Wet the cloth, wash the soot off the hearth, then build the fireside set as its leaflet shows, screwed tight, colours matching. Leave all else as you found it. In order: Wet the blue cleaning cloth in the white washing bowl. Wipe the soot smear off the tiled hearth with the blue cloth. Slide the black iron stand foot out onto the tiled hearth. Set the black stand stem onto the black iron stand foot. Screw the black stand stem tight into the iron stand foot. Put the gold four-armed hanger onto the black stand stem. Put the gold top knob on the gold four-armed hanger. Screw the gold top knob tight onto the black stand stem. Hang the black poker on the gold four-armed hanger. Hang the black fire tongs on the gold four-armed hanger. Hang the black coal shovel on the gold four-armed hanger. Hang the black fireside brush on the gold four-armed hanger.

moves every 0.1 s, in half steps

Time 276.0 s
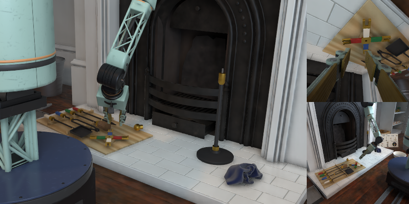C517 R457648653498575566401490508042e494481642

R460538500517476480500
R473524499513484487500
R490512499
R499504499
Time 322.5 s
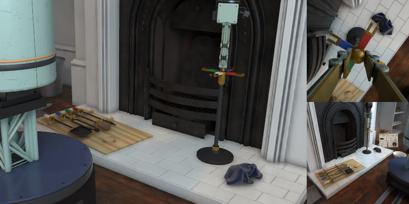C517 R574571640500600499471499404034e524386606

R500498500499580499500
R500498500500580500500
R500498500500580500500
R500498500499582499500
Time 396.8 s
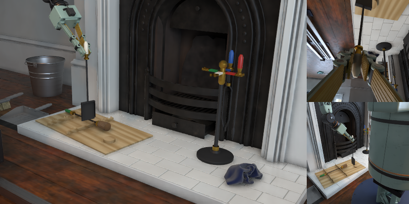C517 R420570677552570452567500574020e380393723

hold
hold
hold
R524496487500490500500
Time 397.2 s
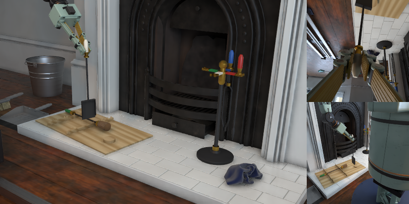C517 R420569677553570451568500574020e379392723

R552494473499480501500
R576492461499470501500
R591490452497464500500
R595490448500464500500
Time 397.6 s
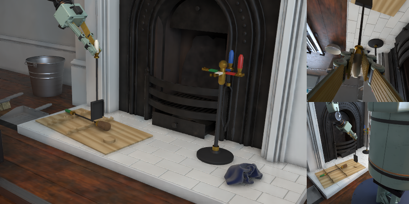C517 R436568670561570463551501586020e393392712

R595492451500464500500
R591490452500464500500
R588492452499464499500
R586490454500466497500
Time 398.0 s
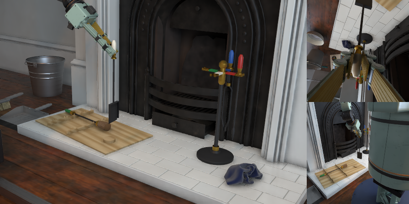C517 R455566659568571480527502596020e414390689

R586492456501466499500
R585490455500466500500
R585492452501464501500
R586492454503464500500
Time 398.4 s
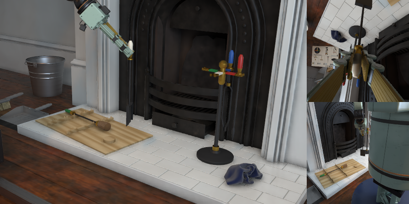C517 R474565650570571497503502600020e431388660

R586490454503464500500
R588490452501462499500
R592488451501462499500
R593488449503460500500
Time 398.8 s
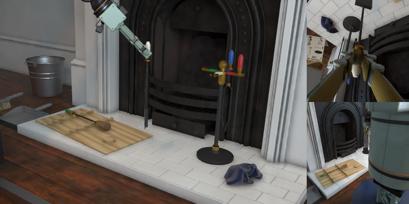C517 R493564640569571515477502597020e441386629

R595488448503460500500
R592488448504462499500
R586488451504464499500
R579488452503466497500
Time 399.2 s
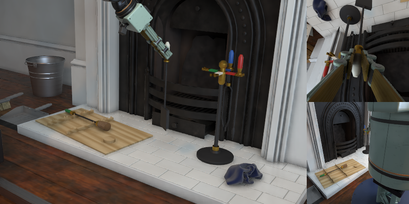C517 R513562630561571534451500587020e444385601

R574490455501470499500
R569490459500472497500
R568490461500474497500
R567492462499476496500
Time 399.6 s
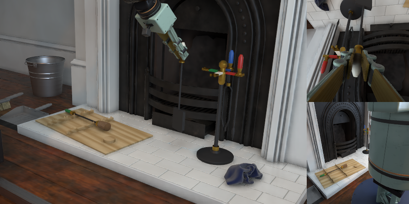C517 R529561622551572547433499574020e445389584

R569492465500476494500
R575492468501476496500
R578494473501482496500
R579500483499488496500
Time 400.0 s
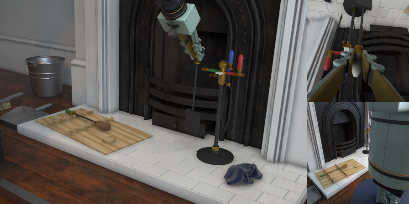C517 R544560615540572556420498560020e447400575

R571502497499494493500
R558502504
R535498507
R516496504
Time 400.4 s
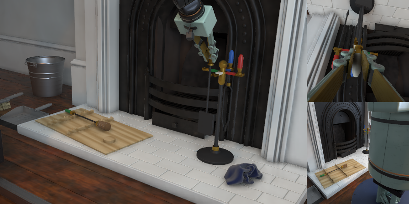C517 R556561615540572557418500557020e449409576

hold
hold
R500498500
hold
